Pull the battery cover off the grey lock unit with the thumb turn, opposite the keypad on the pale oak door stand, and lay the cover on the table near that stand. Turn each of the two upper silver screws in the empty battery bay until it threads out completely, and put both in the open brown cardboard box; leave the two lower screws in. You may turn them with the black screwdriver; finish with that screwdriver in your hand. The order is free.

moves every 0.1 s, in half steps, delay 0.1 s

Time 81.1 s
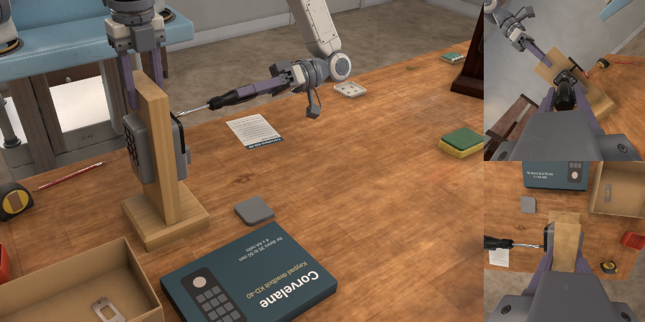C536 R464595419500600500415500448035e408505458 L500606447414500449461564566033e517546498

hold
L502502501
L507502504494500498500
L506502505458500475500
L506504505417500449500
L503504503383500430500
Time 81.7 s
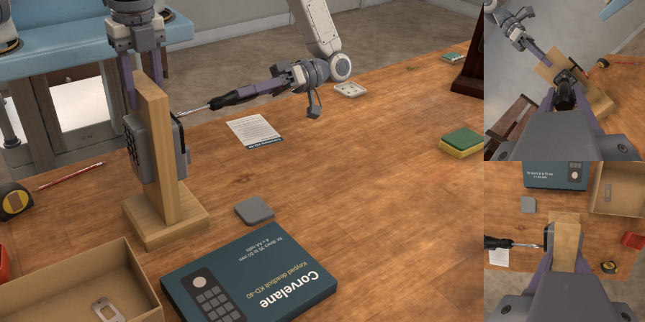C536 R464595419500600500415500448035e408505458 L501607447414500449465572559033e518546498

L502506501367500422500
L500506500361500416500
L501506498359500415500
L503504497358500414500
L503504497358500414500
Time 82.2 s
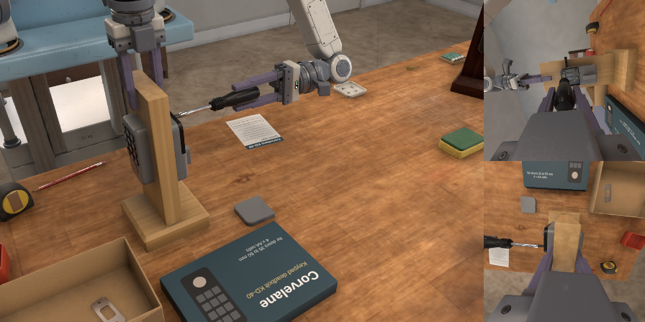C536 R464595419500600500415500448035e408505458 L501608447414500449514596478033e518547498

L503504497356502415500
L504502495356502415500
L502502494356502415500
L502500494356500415500
L502500494356500415500
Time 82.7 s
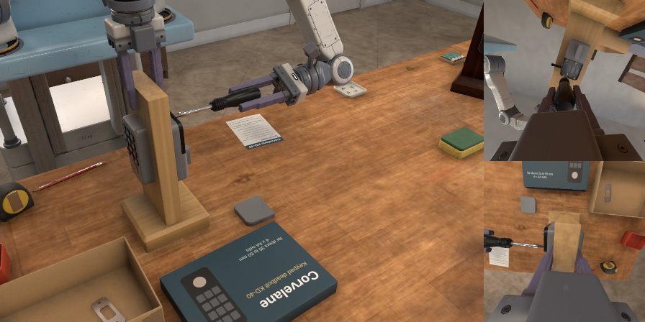C536 R464595419500600500415500448035e408505458 L501608446414500449550519415033e518549498

L504498495358500414500
L504496495358500414500
L503494497358500414500
L503494497356500415500
L501494498356500415500
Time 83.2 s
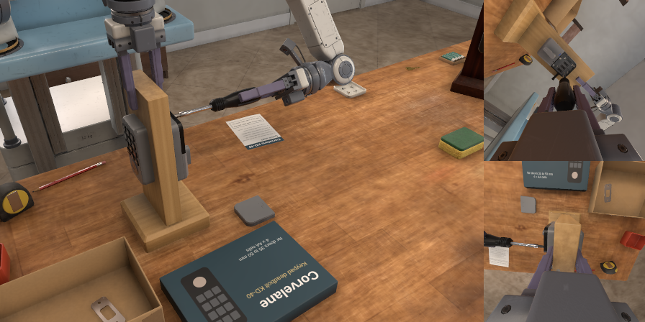C536 R464595419500600500415500448035e408505458 L502608446414500449530420448033e518548498

L500494500356500415500
L500494500356500415500
L500494503358500414500
L500496503358500414500
L499496504356500412500
